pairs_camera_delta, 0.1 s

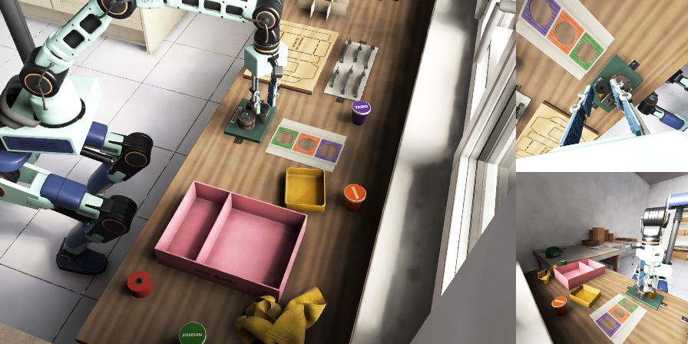R 16 -193 1374, -2 64 77, -82 43 -38, 39. Base. Camera 1732, 2 -65 -76

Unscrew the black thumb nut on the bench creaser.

position x=+0 y=+0 z=+0 rotation rx=-1.0 ry=+17.4 rz=+20.6 | base forward=+0 left=+0 turn_left=+0.0
